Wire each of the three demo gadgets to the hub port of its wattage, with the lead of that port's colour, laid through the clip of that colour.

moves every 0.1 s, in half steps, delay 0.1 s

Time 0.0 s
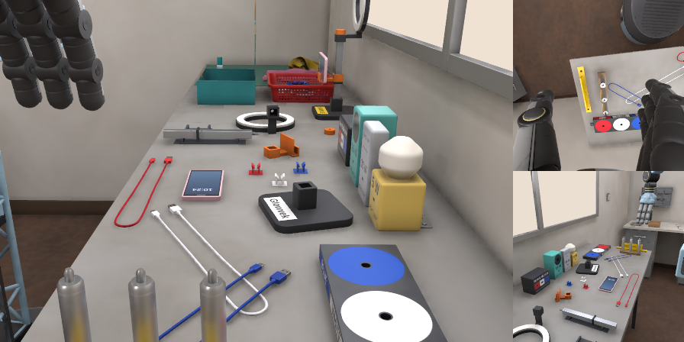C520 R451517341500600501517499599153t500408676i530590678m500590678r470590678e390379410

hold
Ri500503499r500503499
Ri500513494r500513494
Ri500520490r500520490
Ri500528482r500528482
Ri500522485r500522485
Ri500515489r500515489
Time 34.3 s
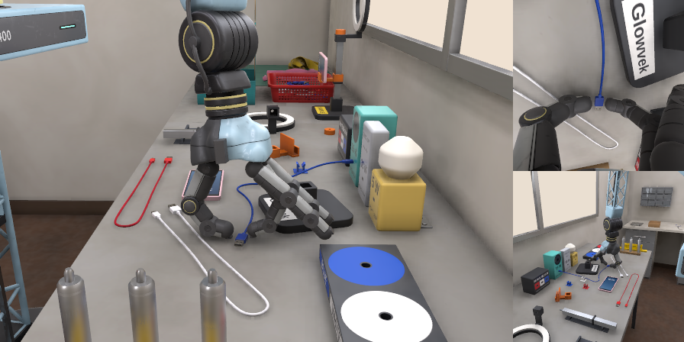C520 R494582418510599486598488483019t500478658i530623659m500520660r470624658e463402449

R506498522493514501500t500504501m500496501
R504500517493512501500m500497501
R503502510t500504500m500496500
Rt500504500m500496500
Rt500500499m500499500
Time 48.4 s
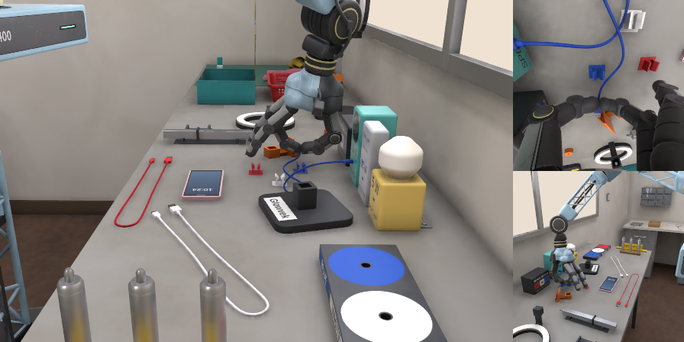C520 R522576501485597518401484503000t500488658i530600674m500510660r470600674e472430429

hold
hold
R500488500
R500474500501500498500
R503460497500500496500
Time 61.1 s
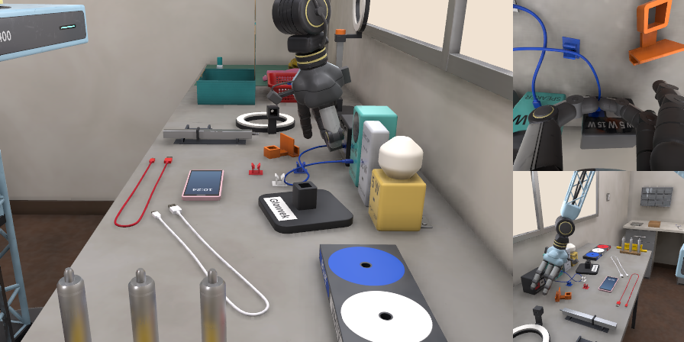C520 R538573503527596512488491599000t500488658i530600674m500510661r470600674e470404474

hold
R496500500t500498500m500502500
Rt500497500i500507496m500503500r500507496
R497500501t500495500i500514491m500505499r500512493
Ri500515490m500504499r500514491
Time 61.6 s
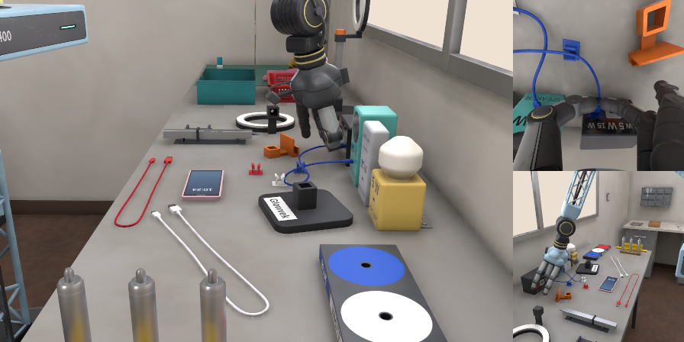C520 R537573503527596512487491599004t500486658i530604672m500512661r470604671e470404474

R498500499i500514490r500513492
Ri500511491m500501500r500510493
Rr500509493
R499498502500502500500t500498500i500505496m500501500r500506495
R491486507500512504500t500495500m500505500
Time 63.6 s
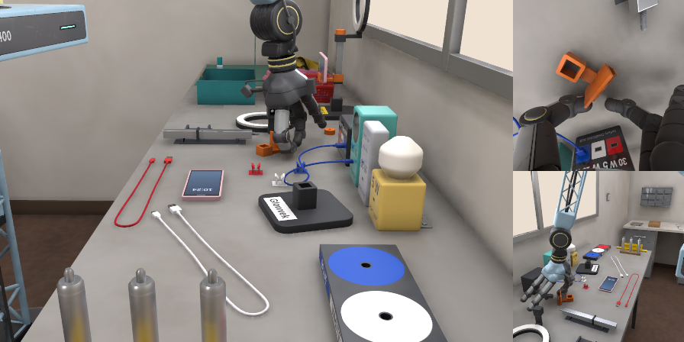C520 R521581520516599503538491592019t500478658i530625657m500520660r470625657e468405505

R492498503
R486498507
R483500510
R485500509
R491500505
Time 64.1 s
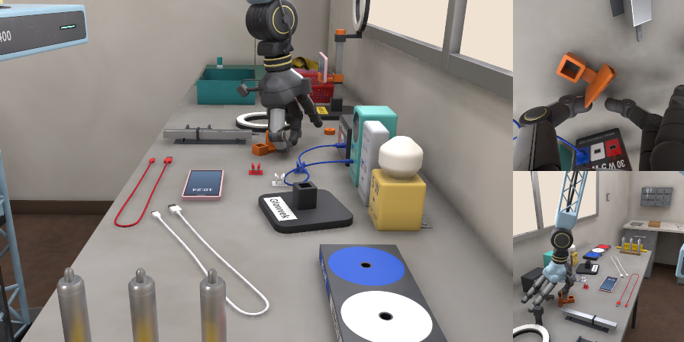C520 R518581522516599503538491592019t500478658i530625657m500520660r470625657e467404506

hold
hold
hold
R509488489
R519472475501500503500
R521452463501498503500
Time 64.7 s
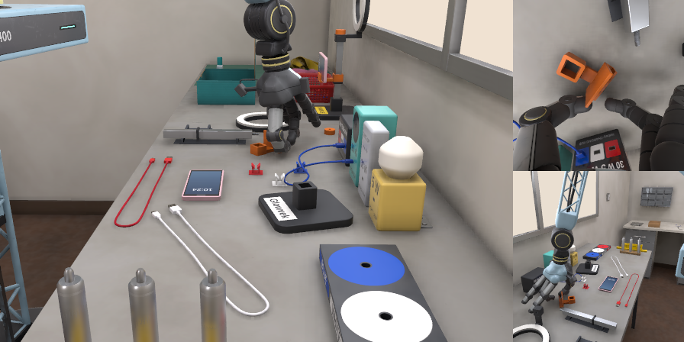C520 R518580522516599503538491592019t500478658i530625657m500520660r470625657e467403506

R516442450500492504500
R507456429501482507500e490474399
R503480408501474509500e499492392
R500500405501470509500e505506392
R498506415501470509500e507514397
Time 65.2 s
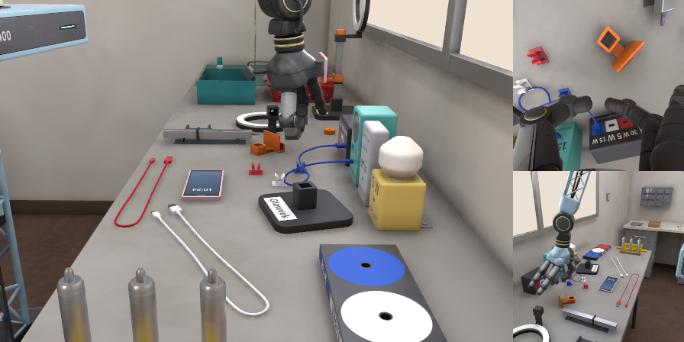C520 R521569506511599505527492596019t500478658i530625657m500520660r470625657e464397484

R497510434501474509500e507518419
R500514452500482506500
R500512474501490503500
hold
R499500497500500500500
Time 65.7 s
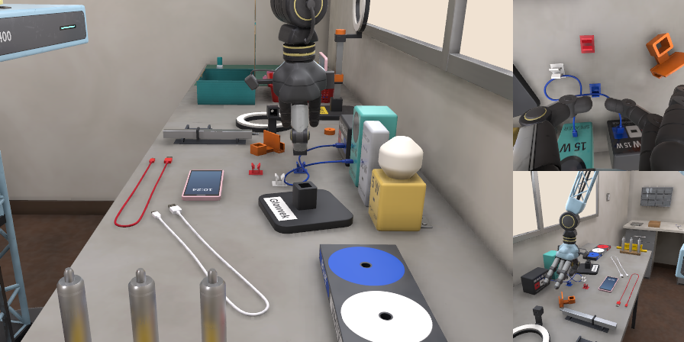C520 R521572491504600507508492599019t500478658i530625657m500520660r470625657e466401466

hold
R502500501497502501500
R503506499497506503500
R506514502495512507500
R506520502495510507500
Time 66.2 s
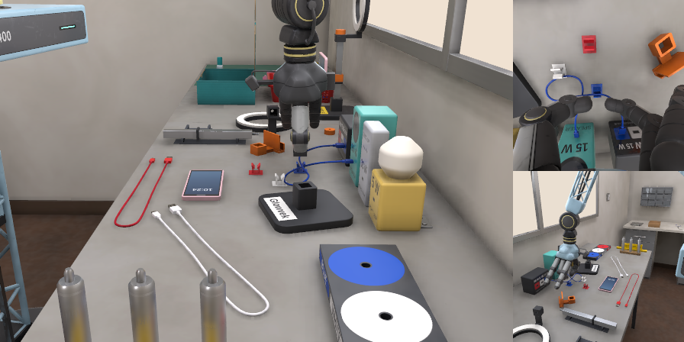C520 R521572490503600506509494599019t500478658i530625657m500520660r470625657e467401467

R504524500497506503500
R500522500
R502518501500500500500
R500516500
R500514500500498500500
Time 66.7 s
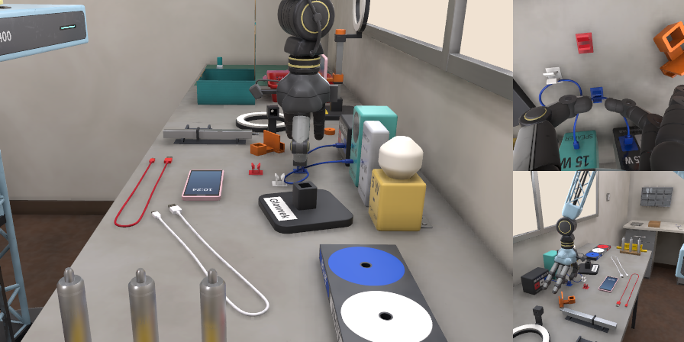C520 R522578491500600504515496599019t500478658i530625657m500520660r470625657e471406471

R500512500
R500510500500498500500
hold
R498502499
hold
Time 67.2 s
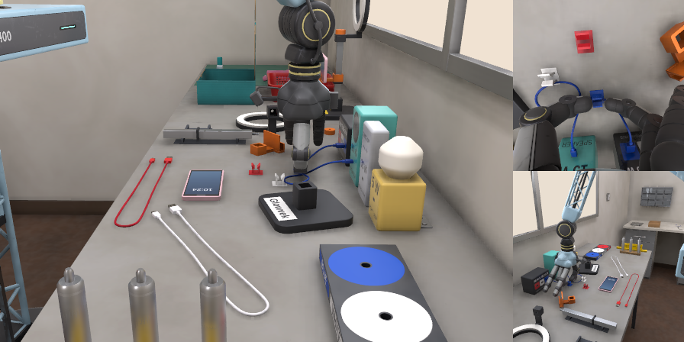C520 R522581491500600504513496599019t500478658i530625657m500520660r470625657e472408471

hold
R500494500
R500484500
R500472500
R500464500
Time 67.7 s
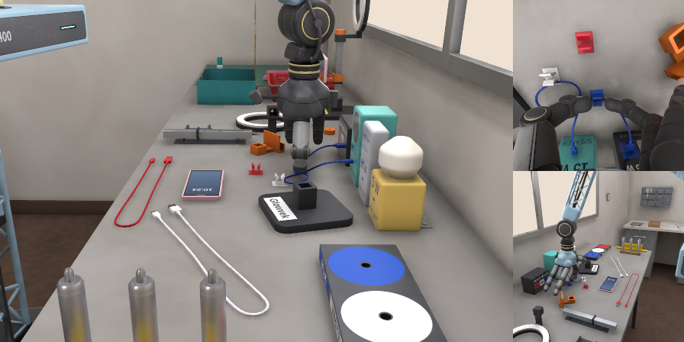C520 R522579491500600504513496599019t500478658i530625657m500520660r470625657e471406470

R500460500
R501460498
R501476498
R500492500
hold
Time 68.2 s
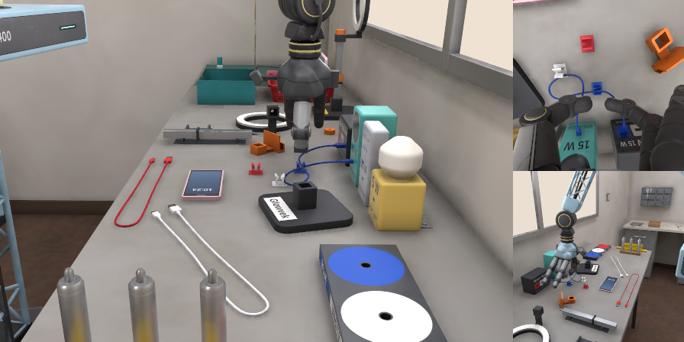C520 R522570490500600504513496599019t500478658i530625657m500520660r470625657e467401469

hold
R501516498501500503500
R503532499504500506500
R503538499
R501532498
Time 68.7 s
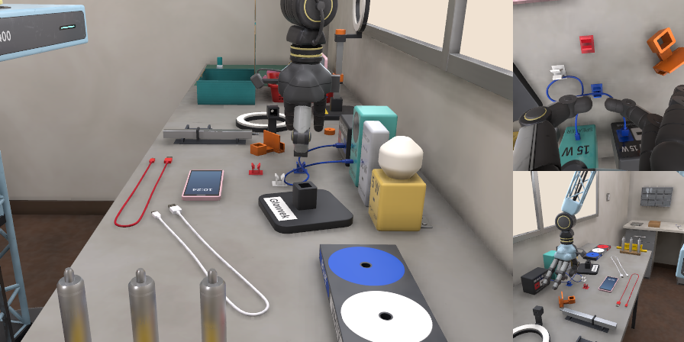C520 R522574490498600505513495599019t500478658i530625657m500520660r470625657e469404467

R500524500502500501500
R500520500
R499514497
R496508500
R493504501501502498500
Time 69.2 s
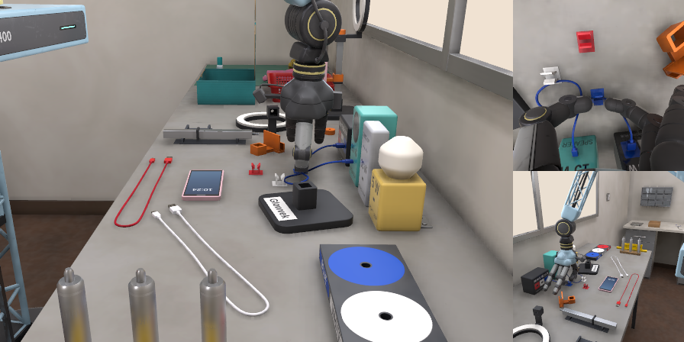C520 R522580490497600506514494599019t500478658i530625657m500520660r470625657e472409466

R492502499
R492496499500502500500
R496490500t500499501
R497482501
R498476499
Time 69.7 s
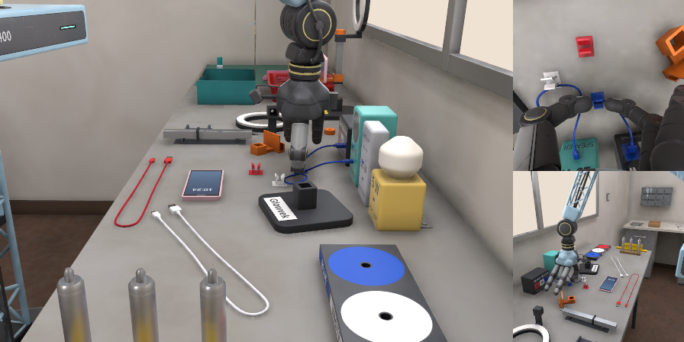C520 R520580490497600507515494599019t500478658i530625657m500520660r470625657e472408466

R498466499
R500462500
R502472501t500500499
hold
R500500500
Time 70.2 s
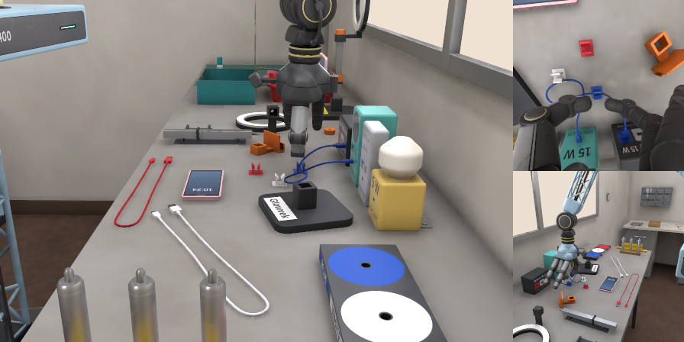C520 R520572490498600506515494599020t500477658i530625657m500520660r470625657e467403465

hold
R497498497
R488488487500494500500
R474478474501486498500t500502500m500498500
R452472454503470497500t500505500m500495500
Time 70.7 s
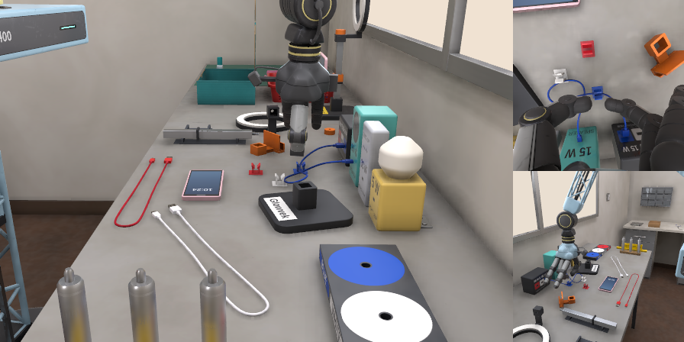C520 R519571489497600506513494599020t500477658i530625657m500520660r470625657e467402464

R434474439503452497500
R430484433504442495500t500504500m500495500
R435492437506438496500t500503500m500496500
R438500440506436496500t500503500
R440502441506436496500t500501500m500499500
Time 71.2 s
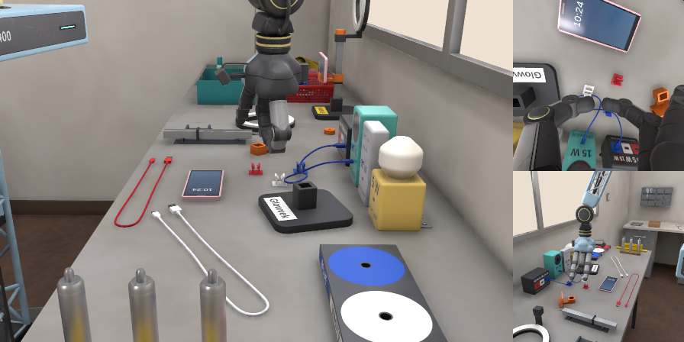C520 R504566475498600509471491595009t500482658i530625657m500514660r470625657e455395446

R441502443506436496500t500503498i500499501m500493496r500498502
R441502443506436496500t500501500i500500499m500499500r500500499
R439504443506436496500t500501499m500498499
R438504445506438496500t500506497i500498502m500492496r500498502
R440504445506438496500t500500501i500503497m500501500r500503497e444512425
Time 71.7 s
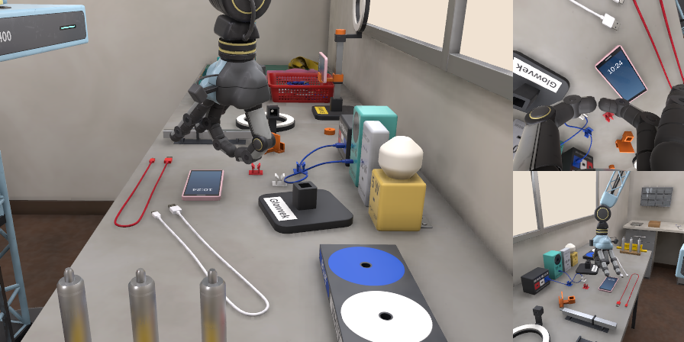C520 R488566460496599513422489561003t500485657i530622660m500510659r470622660e442396423

R440502445506436496500t500500501m500503502
R441502443506436496500i500505496m500505503r500505496
R441504443506436496500
R441504443506438496500
R444502447504440495500r500501499
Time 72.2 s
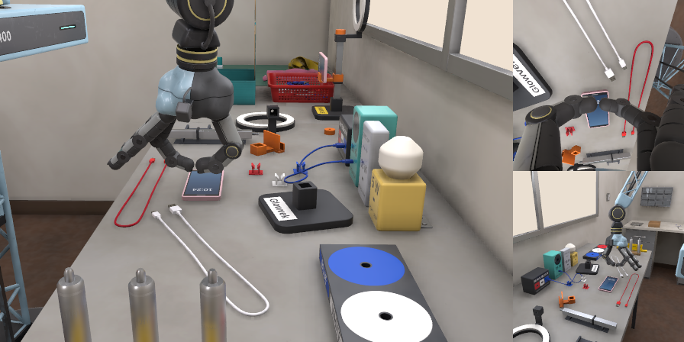C520 R472567445492599515401491506003t500486657i530623658m500512660r470623658e425400403

R456502460503454497500e442518451
R471502475503470499500e452524454
R479502483503478499500e444544441
R484502487501484498500e444548441
R491500490
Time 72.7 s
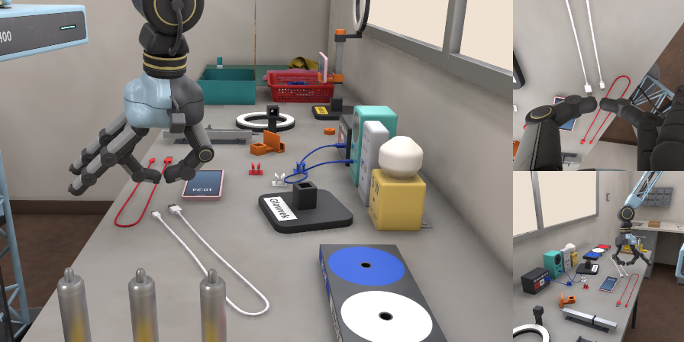C520 R462567436489598515405494468003t500486657i530625657m500512660r470625657e409407388

hold
hold
hold
R501518498
R502536496
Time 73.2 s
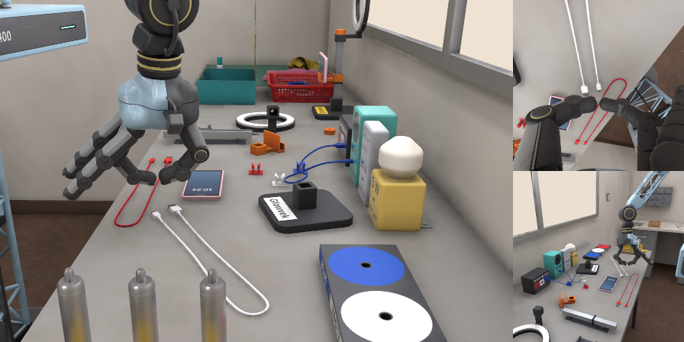C520 R461567434489598515406495465003t500486657i530625657m500512660r470625657e405411384

R503552493500502500500
R503554493
R500546494500502500500
R502534496e515530489
R501524498
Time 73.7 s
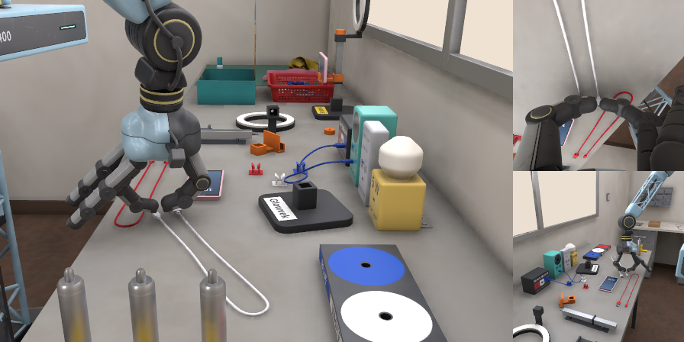C520 R461579433489598515406495466003t500486657i530625657m500512660r470625657e412419381

R500520500
R500512500
hold
Rt500499502
hold
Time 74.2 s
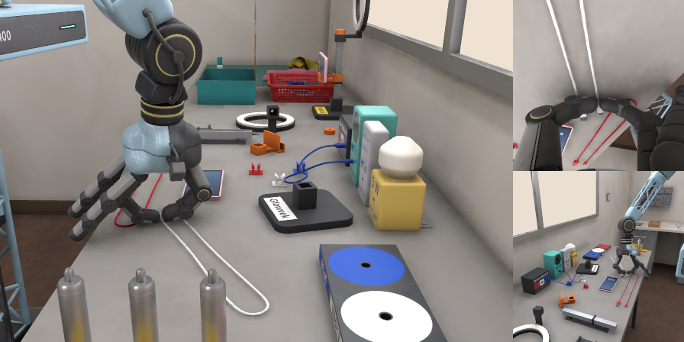C520 R461583433490598515406496466003t500486656i530625657m500512659r470625657e413422380

Rt500499503
R496504500m500501502
R493504501
Rt500499503
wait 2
Rt500502501m500497500
Rt500504501m500495500
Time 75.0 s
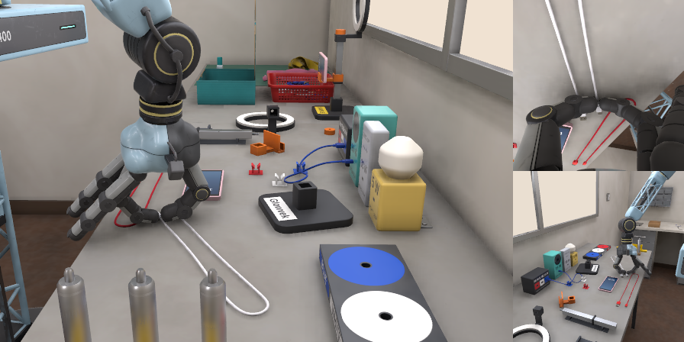C520 R461583433490598515406496466002t500486657i530625657m500511660r470625657e413422380

hold
Rt500499501m500499500
Rt500501499i500496503m500496498r500497503
Rt500502498i500493506m500494497r500493506
Ri500493506r500493506
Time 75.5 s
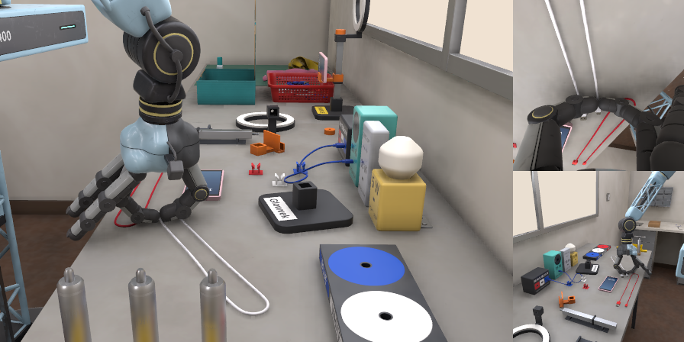C520 R461583433490598515406495466000t500487657i530624657m500510660r470624657e413422380

Ri500492506m500495498r500492506
Ri500492506r500492506
Ri500492506r500492506
Ri500492505r500492505
R499498502
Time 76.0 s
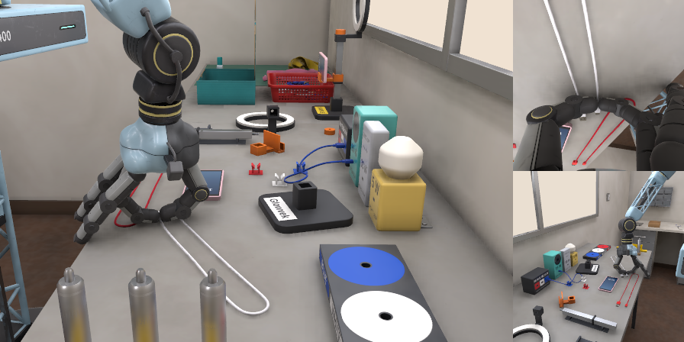C520 R461583433490598515406495466000t500487657i530616664m500509660r470613667e413422380

R499484502i500492505r500496503
R501470503t500503499i500492505r500494503
R500460500i500492505r500495503
R498468499i500493504m500496498r500499500
R500484500t500502500i500497502m500497499r500501499
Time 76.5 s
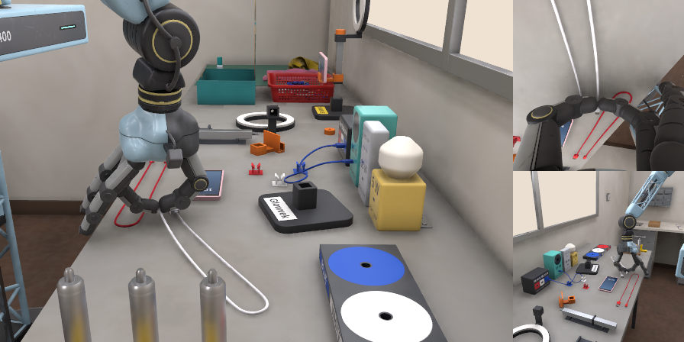C520 R460577433490598515406495466000t500487657i530607670m500509660r470603673e410417382

Ri500502499r500504498
Ri500505498r500504497
Rt500502499i500505497m500497498r500505497
R506496502499508502500
R516492504501520503500
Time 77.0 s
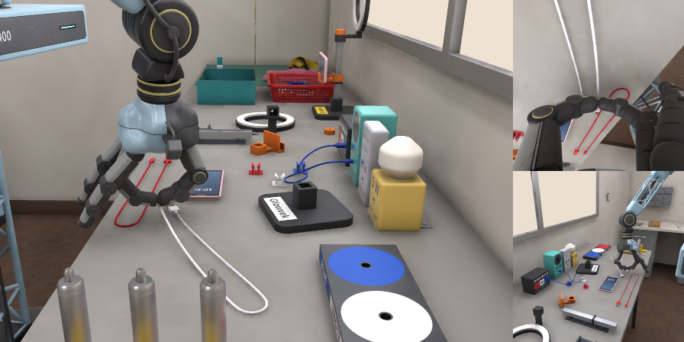C520 R460575433490598515406495466000t500487658i530608670m500509660r470607670e409416382

R527484507501536503500
R538478507501552503500
R546476510500560504500m500496498e512480518
R549476512500564504500t500503498i500499501r500499501e516480519
R549476507500564504500i500497502m500495497r500497502e516478524
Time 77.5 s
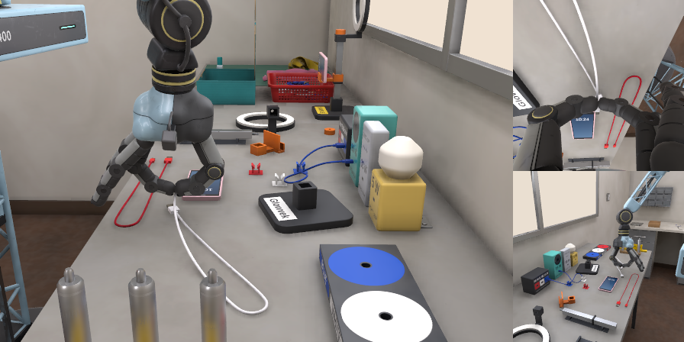C520 R468571435493598518400492502000t500487658i530609668m500509660r470609669e411413385

R549478501501564503500i500495503r500496502e515474526
R548482494501564503500i500494503r500496502e515476526
R549486486500564500500i500495503r500496502e515476526
R551488482500564500500i500496502r500495502
R549490481500564500500
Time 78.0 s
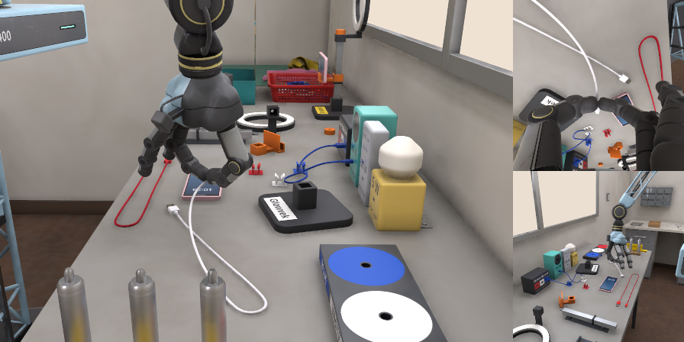C520 R483566434503598520423489563000t500487658i530603672m500509660r470604672e417405394

R551490480500564500500
R553490481501564498500
R566490482501558498500
R581494488500550500500
R593500495498540499500
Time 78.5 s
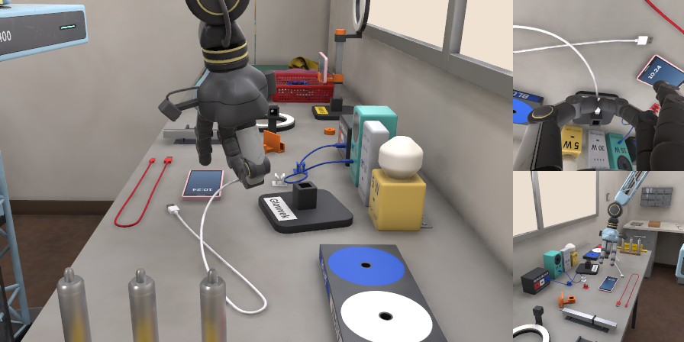C520 R496563429513598517465489593000t500487658i530601673m500509660r470600673e423401401

R598506499498530499500
R595516506497518501500
R589532515496508500500
R575538518494502500500
R559534515
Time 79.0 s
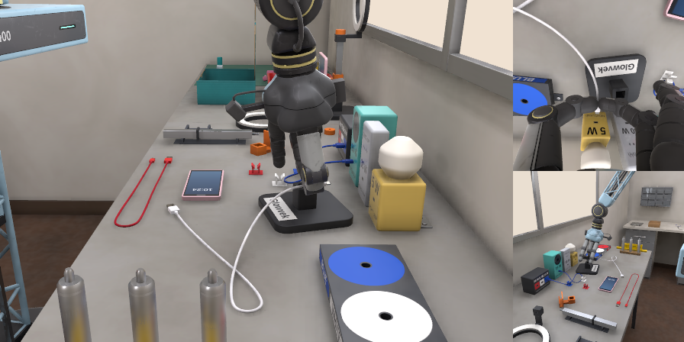C520 R521567429515598512489490599000t500487658i530601673m500509660r470600673e441407410

R544528509496500500500
R536524506
R526518506i500502499m500496498r500503499
R512508503t500502499i500505497m500497498r500506498
Ri500507496r500507497
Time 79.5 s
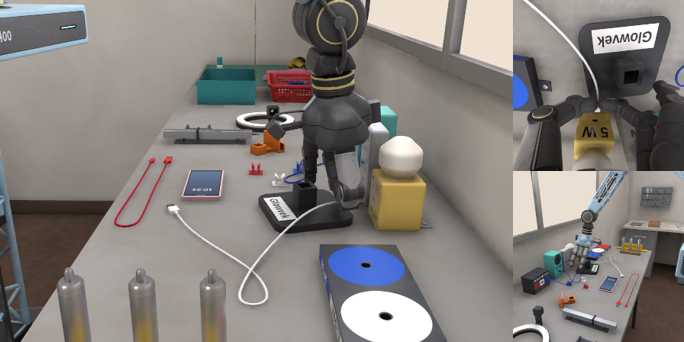C520 R533574432514599509489492599000t500487658i530601673m500509660r470601673e452415414

Ri500506497r500505497
Ri500505497r500503498
R503498499
R508496497
R510496497
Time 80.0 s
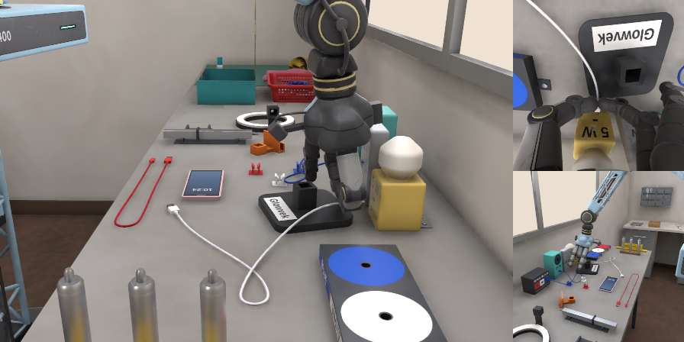C520 R534575432515599509489493599000t500487658i530609669m500509660r470609669e453415414

hold
Ri500501500r500501499
hold
hold
R506498500
R511496500
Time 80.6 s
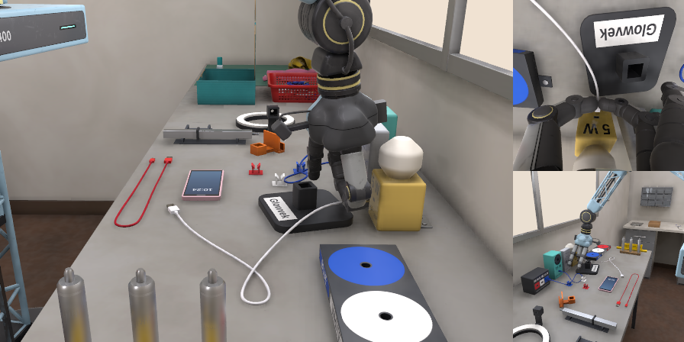C520 R535574432515599509489493599000t500487658i530611668m500509660r470610668e453416414

R511498500
R506500500
R504502500
R504502500
R504502500
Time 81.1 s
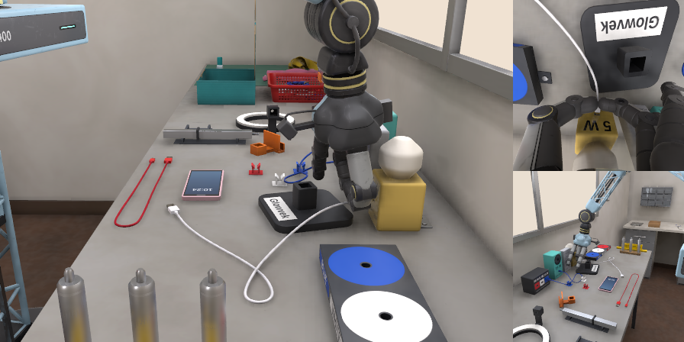C520 R537574432515599509489493599000t500487658i530611668m500509660r470610668e454417414

R504500500
R503498499
R503498497
R504498500
Rt500503498i500499500m500496498
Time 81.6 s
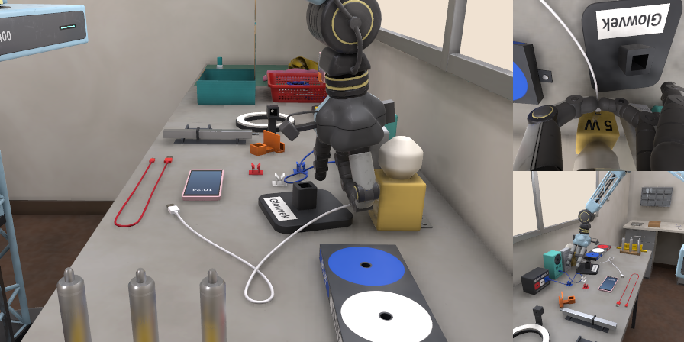C520 R538574431515599509489493599000t500487658i530611668m500509660r470610668e454417414

R503498503i500498501r500498501
Ri500497502m500495498r500496502
Ri500495503m500495497r500495503
Ri500494503r500494504
Ri500495503r500495503
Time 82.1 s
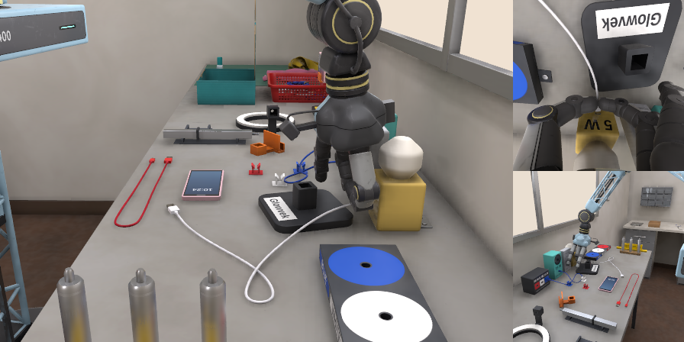C520 R538574431514599509489493599000t500487658i530606670m500509660r470606670e454417414

R505498504498498499500i500496502r500496503
R505496504496498498500
R506496507
R508496507498498499500
R508498507
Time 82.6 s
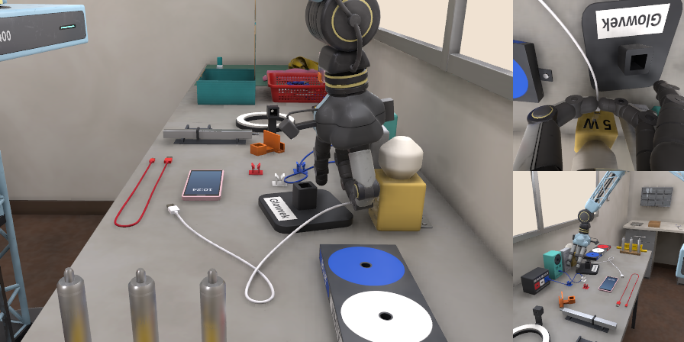C520 R537574432515599507488494599000t500487658i530601673m500509660r470601674e455416416

R510498508
hold
Rt500504498i500499501m500496498r500500499
hold
hold
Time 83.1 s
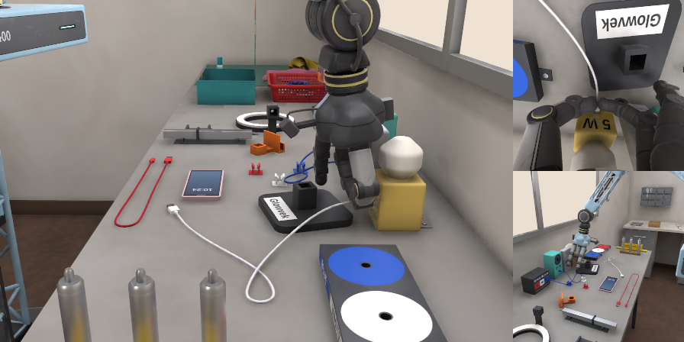C520 R537574432515599507488495599000t500487658i530601673m500508660r470601674e455416416

R507500505r500499500
R503500503
R501500503
R499500502500502500500
R498500499
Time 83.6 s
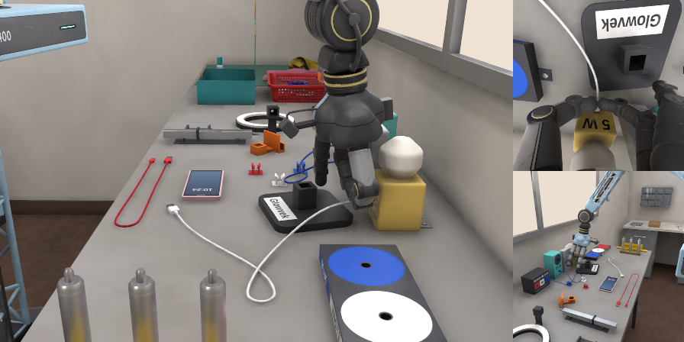C520 R537574432515599507488495599000t500487658i530600674m500508660r470600673e455415416

R499500497
Ri500500499r500501500
Rt500503498i500504498m500498499r500504498
Ri500507496r500507497
Ri500508496r500507496
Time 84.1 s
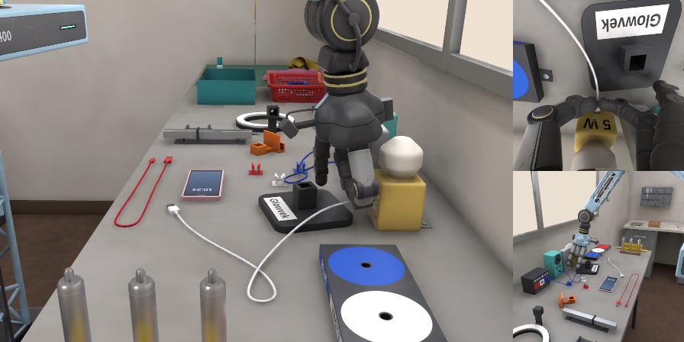C520 R537574432515599507488495599000t500487658i530602673m500509660r470602673e455415416

Ri500506497m500497499r500506497
hold
hold
R499500497i500503498r500501499
hold
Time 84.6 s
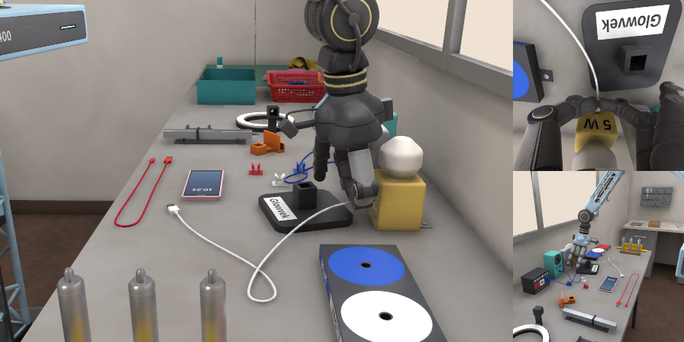C520 R537574432515599507489495599000t500487658i530610669m500509661r470609669e455415416

Rt500502499i500504497r500501499
hold
hold
hold
R501498498i500499500m500496498
R503498499
